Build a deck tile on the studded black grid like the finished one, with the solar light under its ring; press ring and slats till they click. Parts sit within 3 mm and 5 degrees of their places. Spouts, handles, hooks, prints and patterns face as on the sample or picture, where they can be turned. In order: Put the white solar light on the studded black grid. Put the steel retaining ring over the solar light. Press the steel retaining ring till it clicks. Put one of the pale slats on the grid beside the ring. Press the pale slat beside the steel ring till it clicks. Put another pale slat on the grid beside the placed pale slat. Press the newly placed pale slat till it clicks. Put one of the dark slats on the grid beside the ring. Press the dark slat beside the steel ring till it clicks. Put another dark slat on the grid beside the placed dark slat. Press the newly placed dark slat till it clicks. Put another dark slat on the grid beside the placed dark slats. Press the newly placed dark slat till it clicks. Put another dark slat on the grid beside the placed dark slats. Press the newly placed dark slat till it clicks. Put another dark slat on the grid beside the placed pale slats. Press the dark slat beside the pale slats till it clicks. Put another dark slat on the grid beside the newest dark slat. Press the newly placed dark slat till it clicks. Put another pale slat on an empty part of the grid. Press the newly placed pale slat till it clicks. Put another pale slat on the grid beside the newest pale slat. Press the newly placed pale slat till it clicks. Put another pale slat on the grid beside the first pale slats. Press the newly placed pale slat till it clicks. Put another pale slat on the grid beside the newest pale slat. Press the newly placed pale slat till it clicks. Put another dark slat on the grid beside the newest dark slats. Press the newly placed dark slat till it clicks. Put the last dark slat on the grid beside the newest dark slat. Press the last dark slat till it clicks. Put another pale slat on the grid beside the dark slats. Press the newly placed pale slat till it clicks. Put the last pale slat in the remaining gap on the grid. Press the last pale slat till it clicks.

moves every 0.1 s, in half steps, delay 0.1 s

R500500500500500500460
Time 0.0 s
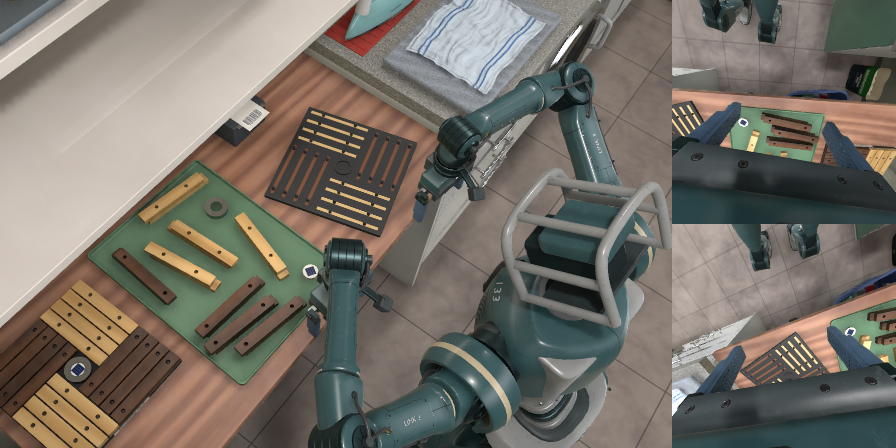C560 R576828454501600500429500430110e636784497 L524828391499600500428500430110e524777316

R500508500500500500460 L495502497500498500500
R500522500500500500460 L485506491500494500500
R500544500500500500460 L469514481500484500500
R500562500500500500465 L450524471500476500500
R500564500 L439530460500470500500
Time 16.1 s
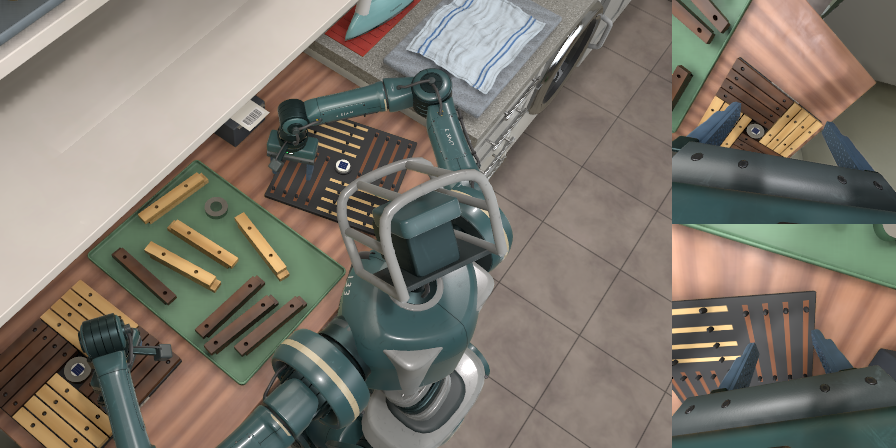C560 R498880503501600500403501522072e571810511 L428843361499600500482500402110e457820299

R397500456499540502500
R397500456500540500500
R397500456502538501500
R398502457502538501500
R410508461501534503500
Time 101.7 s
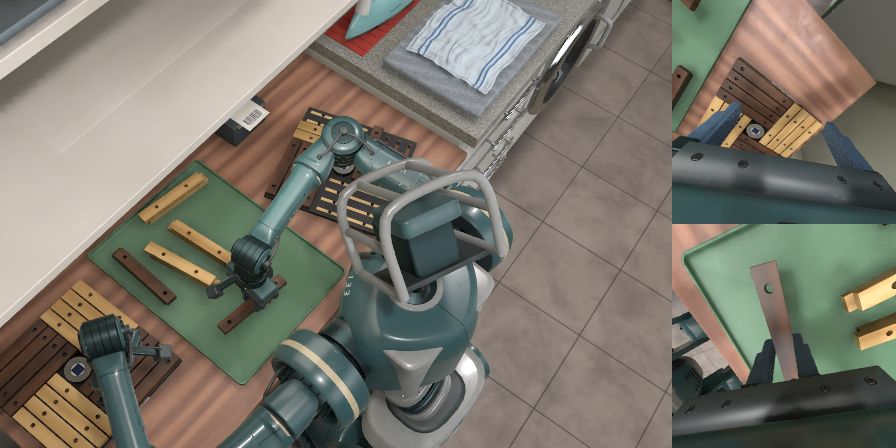C560 R484878420499600500428500570025e527811481 L428843361499600500482500402110e457820299

R560500591501490498500
R562502592501490498500
R563500590501490498500
R563500590501490498500
R562500592500490500500
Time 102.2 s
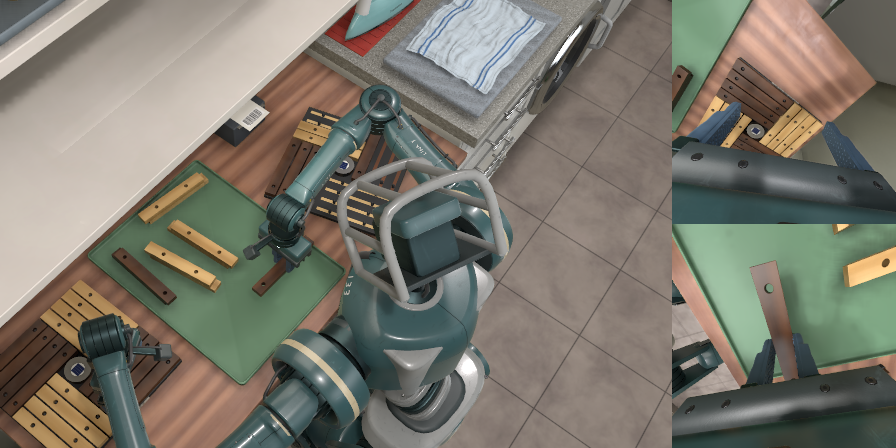C560 R500877443500600500422500563025e547810501 L428843361499600500482500402110e457820299

R562500592500490500500
R561500589501490498500e606498539
R561500589501488498500e604496526
R561500589501488498500
R563500590500490500500
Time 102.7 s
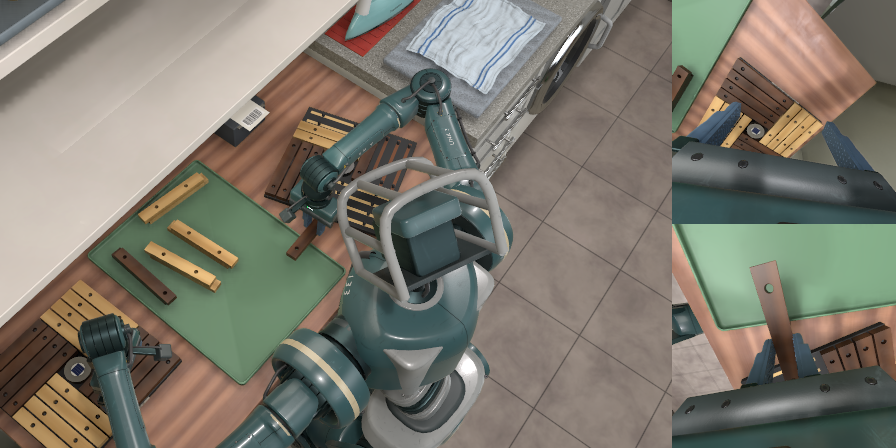C560 R516877467500600500416500555025e575810512 L428843361499600500482500402110e457820299

R561500589500490500500
R560500591501490498500
R560500591501490498500
R562500592501490498500
R563500590500490500500e584504479
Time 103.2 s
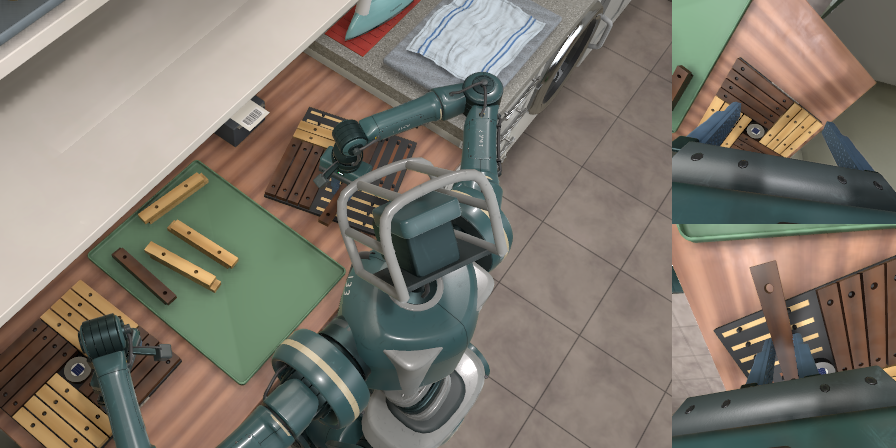C560 R532877491500600499412500547025e604813513 L428843361499600500482500402110e457820299

R561500589502490501500
R561498589502488501500
R561502589501488498500
R556510582501490498500
R545516568501492498500
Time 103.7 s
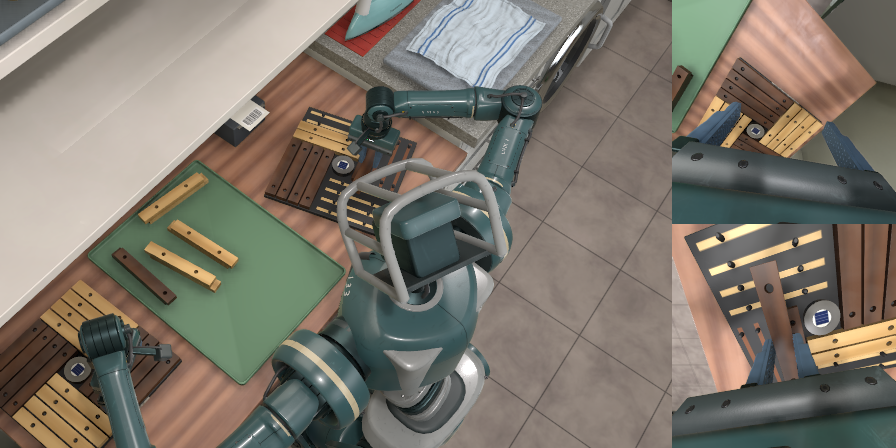C560 R548877515500600500407500538025e623816507 L429843361499600500482500402110e457820299

R527522542
R510524519
R502518505
R500506500
hold
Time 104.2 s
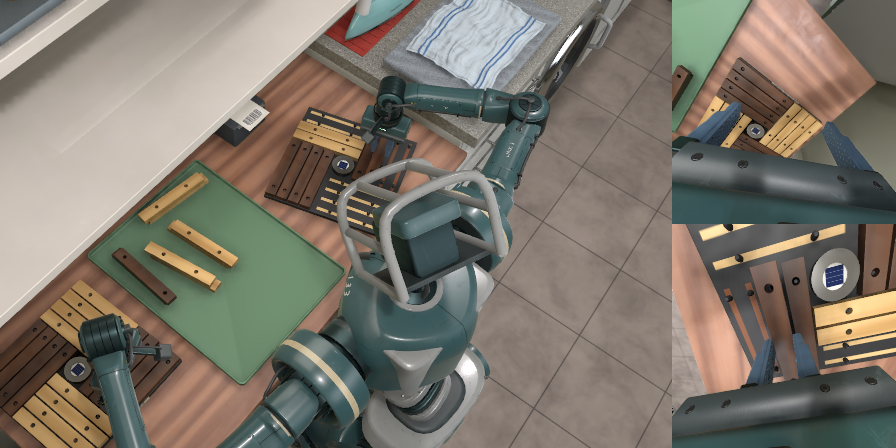C560 R555882525500600500406500535025e627818505 L428843361499600500482500402110e457820299

hold
R500504500500498500500
R499510502
R499516502
R498516499
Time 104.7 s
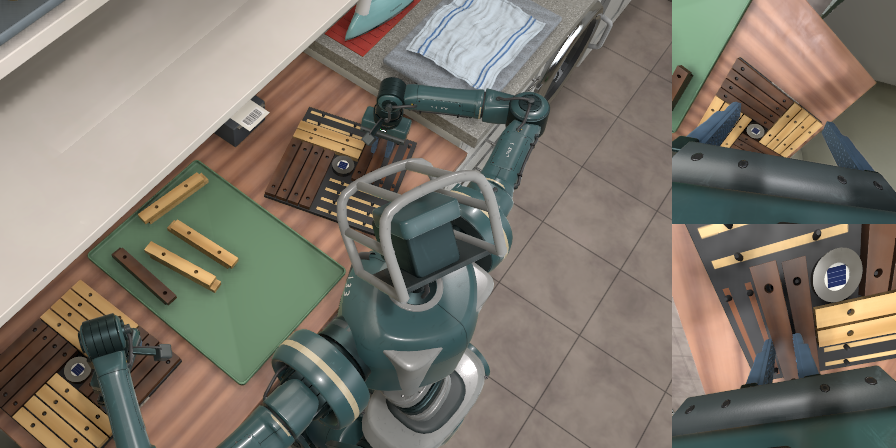C560 R555884525500600500406500534025e627818505 L428843361499600500482500402110e457820299

R500514500
R500510500
R500506500
hold
hold
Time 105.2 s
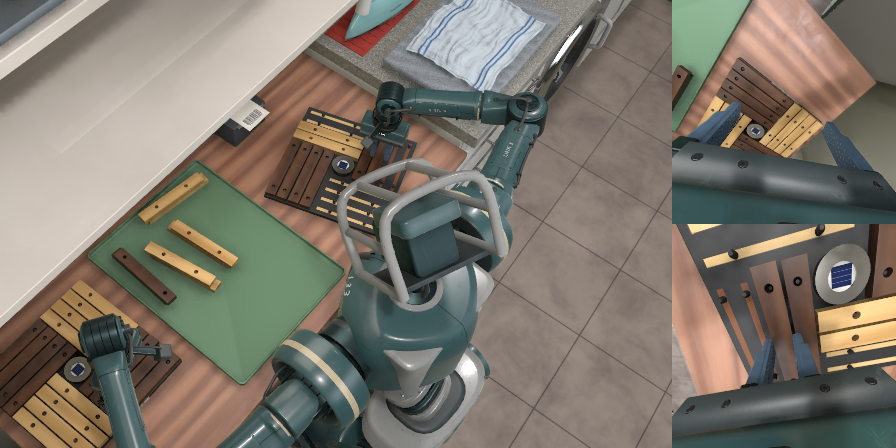C560 R555887525500600500406500534025e626818506 L428843361499600500482500402110e457820299

R500500500500500500510
R500500500500500500508
hold
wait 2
R500496500
R500492500500500500480
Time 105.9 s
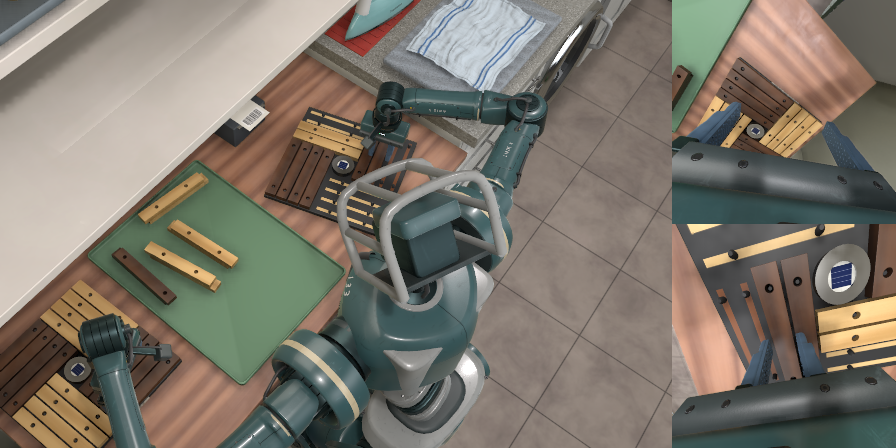C560 R555887525500600500406500534033e626818506 L428843361499600500482500402110e457820299

hold
hold
hold
hold
R500506500
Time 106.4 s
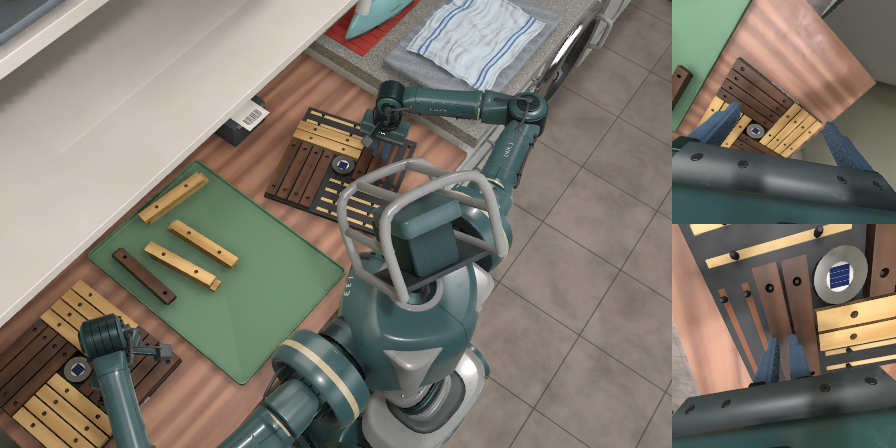C560 R555886525500600500406500534013e626818506 L428843361499600500482500402110e457820299

R500514500
R500520500
R500524500
R500530500
R500534500
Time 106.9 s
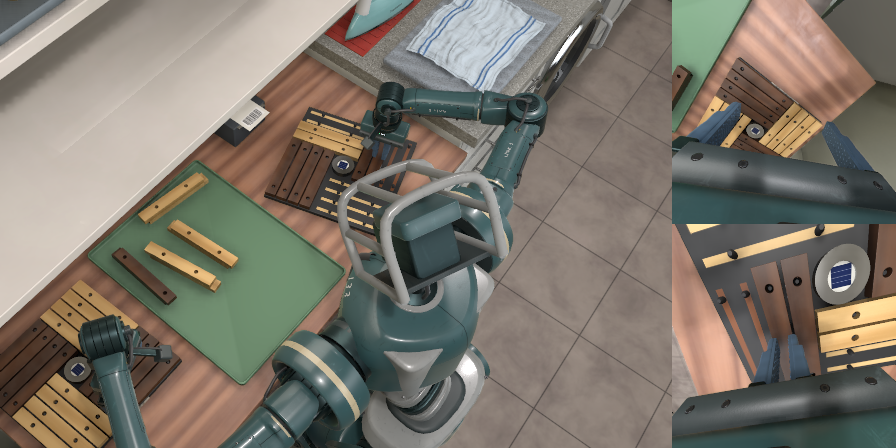C560 R555887525500600500406500534014e626818506 L429843360499600500482500402110e457820299

R500536500
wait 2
R500520500
R498502499
R485476490500506500500e495488502
R468452478501516503529e483478507
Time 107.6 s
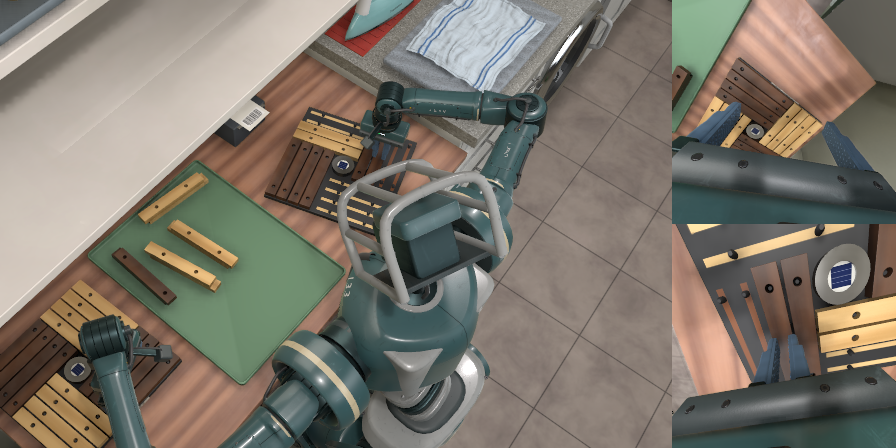C560 R555887525501600500406501534013e626819506 L429844361499600500482500402110e457820299

R446458464502526501500e464480517
R431482456500534500500
R422498451498538499500
R423500449499538502500
R423498449499538502500
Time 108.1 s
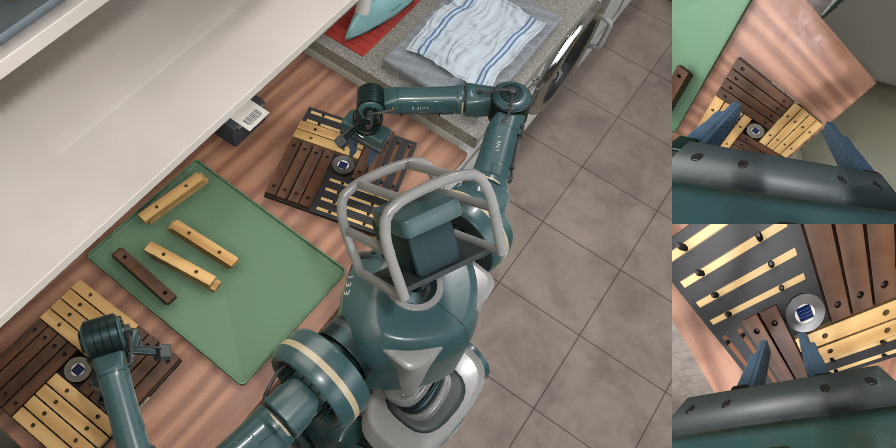C560 R540880516501600500417501555042e615815510 L428843361499600500482500402110e457820299

R424500450500540500500
R424500452500540500500e415488511
R423500449500540500500e415488506
R421500448499540502500e415492502
R423500449499538502500e413498497
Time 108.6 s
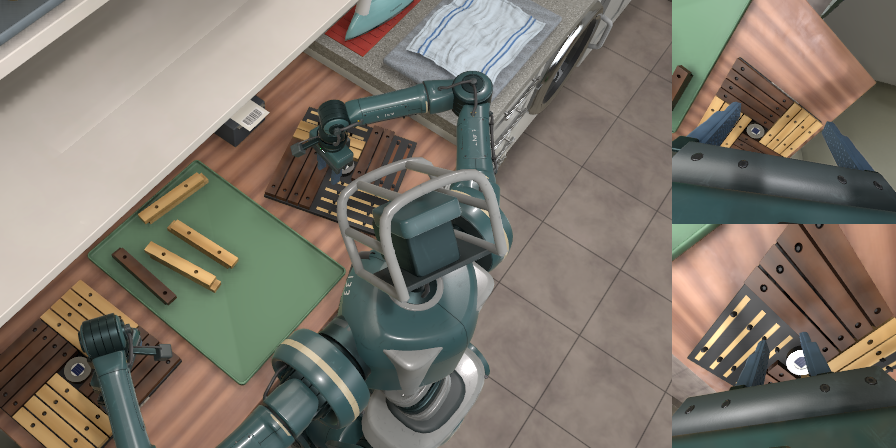C560 R520880502501600500441500581042e593813514 L428843361499600500482500402110e457820299

R424500452500538500500e418494492
R423500449500540500500
R424500450499540502500
R423500449501538503500
R423500449502538501500
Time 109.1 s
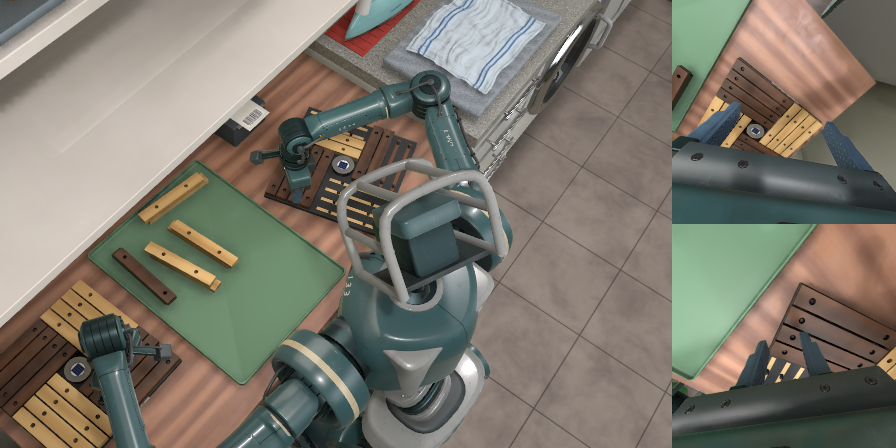C560 R500880489500600500473501596042e571812511 L428843361499600500482500402110e457820299

R423500449500538500500
R424500452499538502500
R424500450499540502500
R423500449500540500500
R423500449500538500500
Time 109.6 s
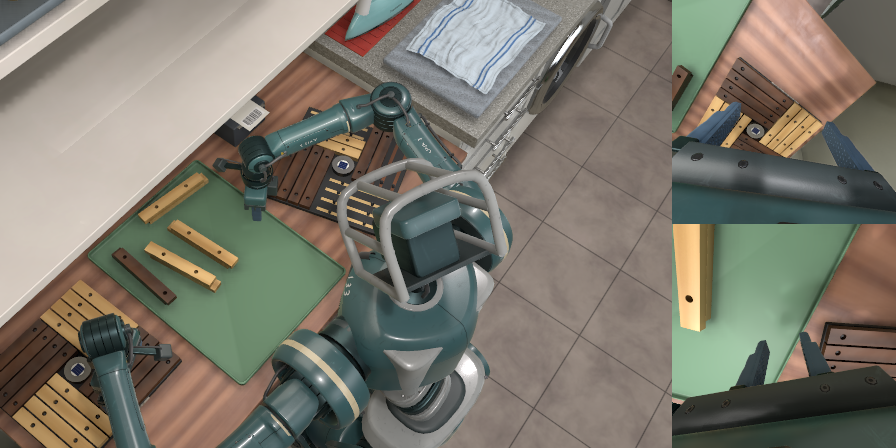C560 R480880476500600500508500600042e549813502 L428843361499600500482500402110e457820299

R423500449500538500500
R424500450499538502500
R425500453501538503500
R431502456502534501500
R446504464500526500500
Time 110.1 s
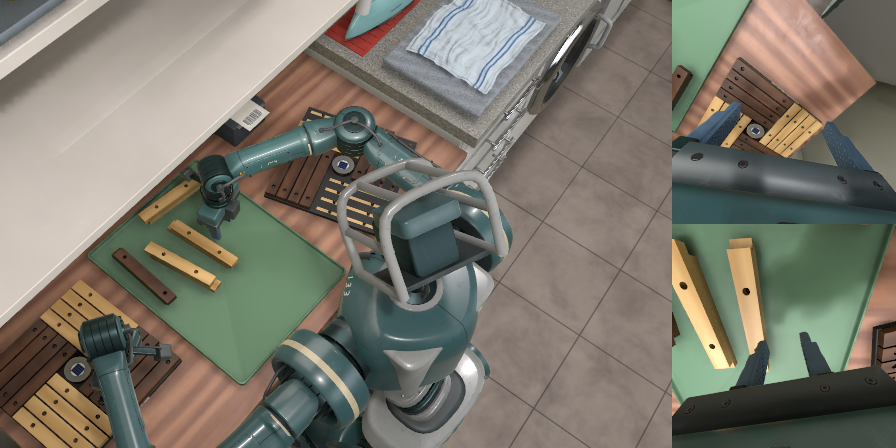C560 R460880463500600500542500591042e531815486 L428843361499600500482500402110e457820299

R468506479499516502500
R484504491501508503500
hold
hold
R501500503500500500500
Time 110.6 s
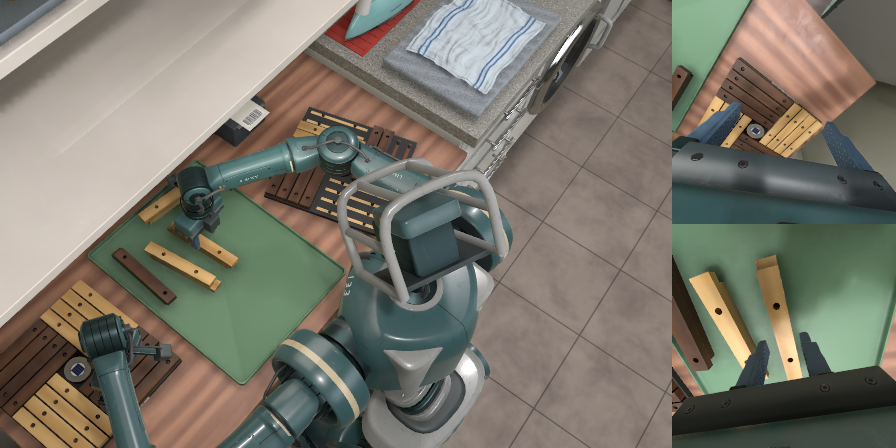C560 R451881457500600500554500584042e524817476 L428843361499600500482500402110e457820299

R501502503
R501512503
R500522500
R500526500
R500526500
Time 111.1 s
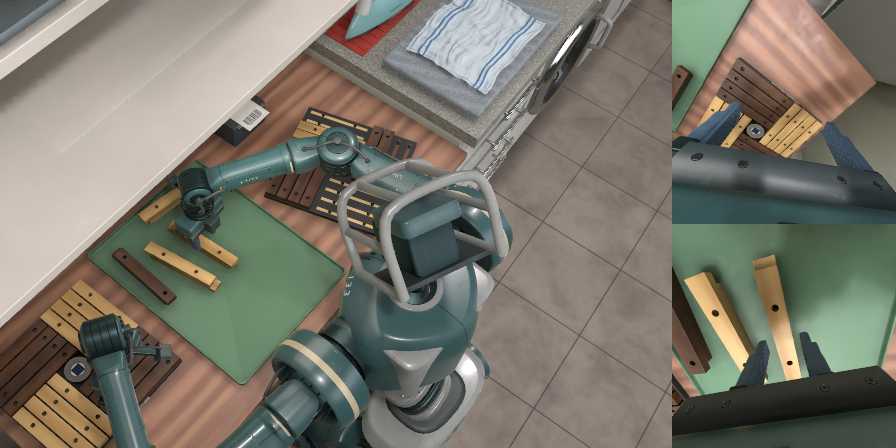C560 R452883458500600500555500584042e524818477 L428843361499600500482500402110e457820299

R500518500
hold
hold
R500500500500500500460
R500500500500500500460
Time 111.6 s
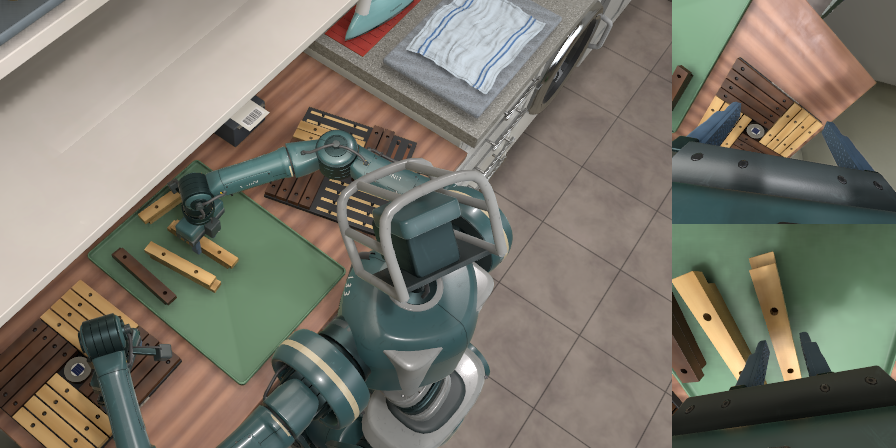C560 R452887458500600500554500584042e524820476 L428843361499600500482500402110e457820299

R500500500500500500464
hold
hold
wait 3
R500486500
R505470503
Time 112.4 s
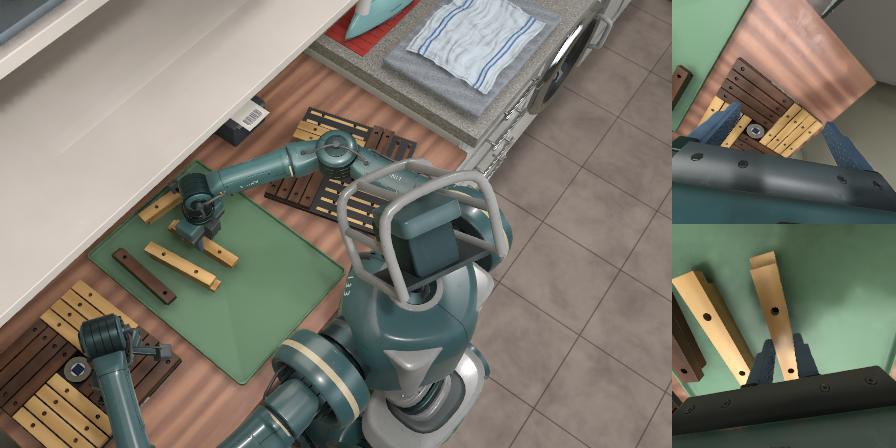C560 R452887458500600500554500584025e524820476 L428843361499600500482500402110e457820299

R527458510500498500500
R551456518500496500500
R580470529500494500500
R599486535498492499500e577472585
R607498537498492499500e586478580
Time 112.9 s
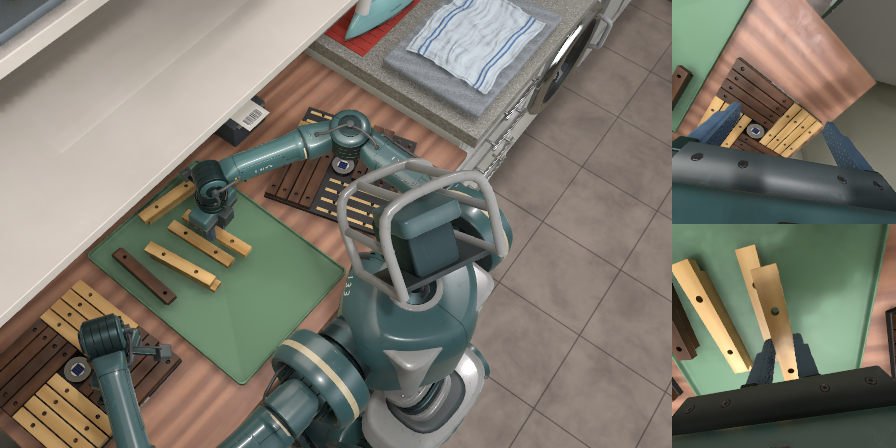C560 R461878461499600501552500585025e532813487 L428843361499600500482500402110e457820299

R610500536499492497500
R612502537501492498500
R609500538500492500500
R611502539498492499500
R611502539499490497500
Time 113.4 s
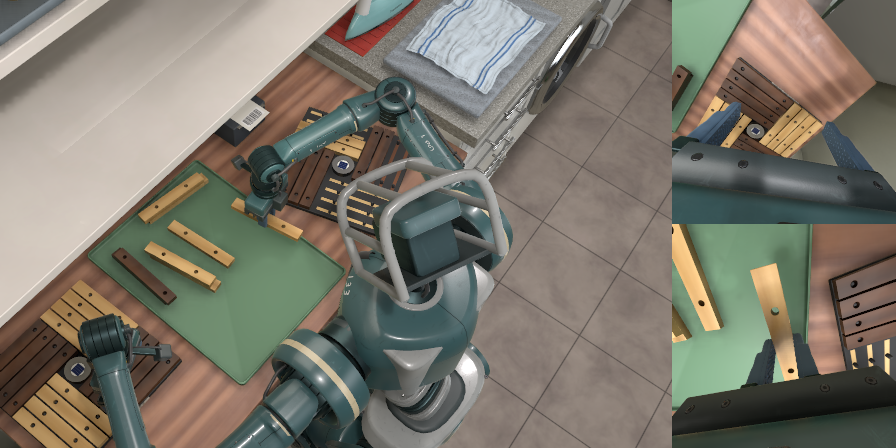C560 R490877471499600500546500589025e556809506 L428843361499600500482500402110e457820299

R611502539501490498500
R609500538501492498500
R609500538499492497500e619498516
R609502538501492498500
R601508536501492498500
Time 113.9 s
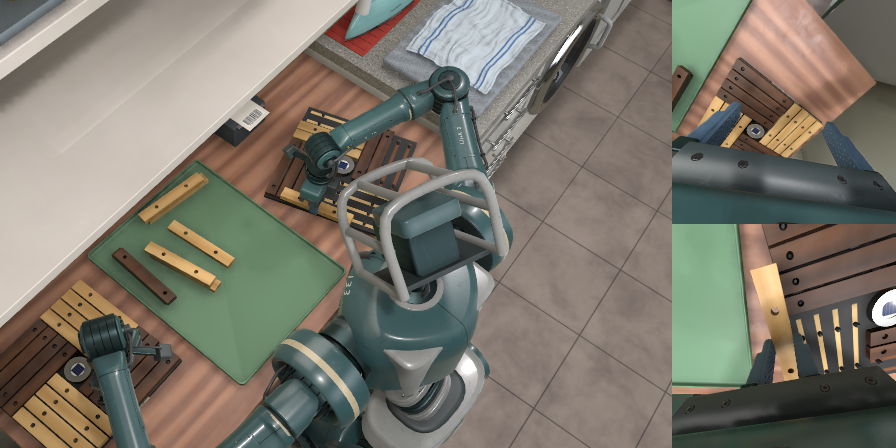C560 R518877481499600500539500592025e586809514 L428843361499600500482500402110e457820299

R588514531500492500500
R556524519
R525528509
R505520503
hold
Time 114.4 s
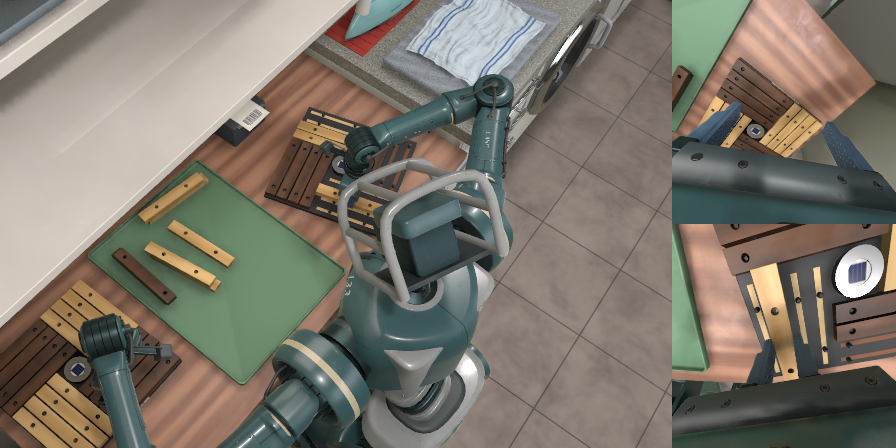C560 R537882487499600500534500594025e607813512 L429843361499600500482500402110e457820299

R500500500
hold
R500500500
R500506500
R498512499
R498516499
